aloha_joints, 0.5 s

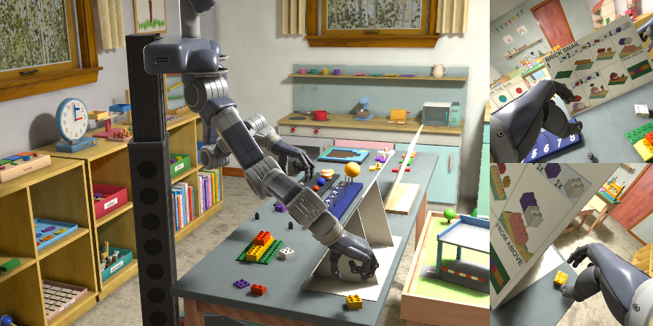R joints 48 49 37 48 13 -93 -73, 422 -589 825, 1 21 -98, 100 6 3, 46, tips 15 16 124, 24 78 126, 7 77 125, -10 40 66, -22 39 60. L joints 12 3 -68 116 -16 -63 37, 350 -119 913, 17 -35 -92, -87 37 -31, 46, tips 15 -16 124, 23 -77 125, 7 -78 125, -10 -40 66, -21 -39 59. Torso joints 590. Base. Camera 158 -1810 1444, 2 96 -27, 100 -2 -3
[0.211, 0.047, -1.195, 2.029, -0.282, -1.104, 0.649, 0.48, 0.015, -0.016, 0.124, 0.023, -0.077, 0.125, 0.007, -0.078, 0.125, -0.010, -0.040, 0.066, -0.021, -0.039, 0.059, 0.832, 0.856, 0.653, 0.842, 0.224, -1.617, -1.276, 0.48, 0.015, 0.016, 0.124, 0.024, 0.078, 0.126, 0.007, 0.077, 0.125, -0.010, 0.040, 0.066, -0.022, 0.039, 0.060, 0.590, 0.000, 0.000, 0.000]

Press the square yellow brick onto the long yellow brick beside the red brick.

[0.211, 0.047, -1.195, 2.029, -0.283, -1.104, 0.649, 0.48, 0.015, -0.017, 0.124, 0.023, -0.078, 0.125, 0.007, -0.078, 0.125, -0.010, -0.040, 0.066, -0.021, -0.039, 0.059, 0.831, 0.851, 0.651, 0.823, 0.227, -1.601, -1.286, 0.49, 0.015, 0.016, 0.124, 0.024, 0.078, 0.126, 0.007, 0.077, 0.125, -0.010, 0.040, 0.066, -0.021, 0.039, 0.059, 0.590, 0.000, 0.000, 0.000]
